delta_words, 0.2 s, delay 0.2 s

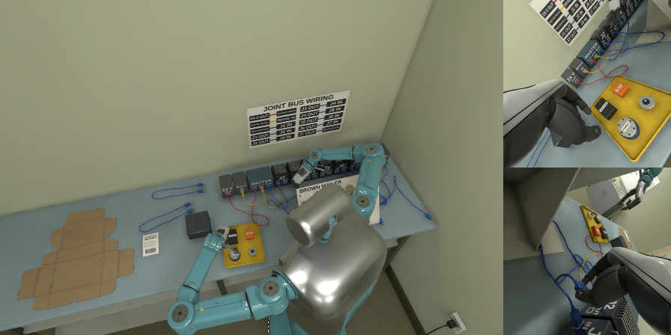R 177 1403 1005, -13 98 16, -76 0 -65, 4, tips 15 34 124, 16 59 125, 6 45 63. L -184 1320 641, 0 100 0, -7 0 -100, 15, tips 15 -26 124, 15 -68 125, 6 -43 74. Base. Camera 1492, -4 78 63, 100 5 0

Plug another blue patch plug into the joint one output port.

R right 10 down 12 away 23 tipaway 1 cw 24 close 4t504517494i503484494m500500500 L right 0 close 1t500501500i500501500m500500499 B500500500
